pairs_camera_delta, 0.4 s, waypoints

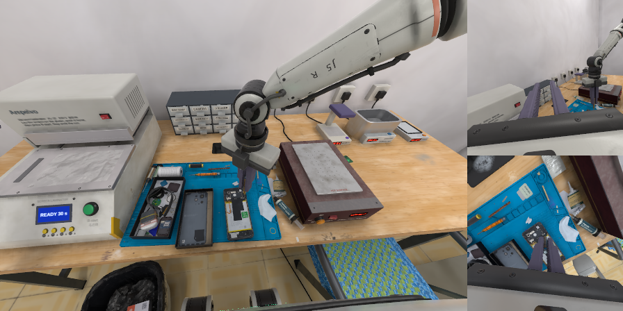R 34 87 459, -1 70 72, 81 42 -40, 9. L -370 -52 227, 62 -57 54, 79 44 -43, 24. Base. Head -5 46. Camera 480, 0 -70 -72

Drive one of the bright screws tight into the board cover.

R: position x=-1 y=+0 z=+1 rotation rx=-0.1 ry=+25.3 rz=+25.7 grip=-9 | L: position x=+0 y=+0 z=+0 | base forward=+0 left=+0 turn_left=+0.0
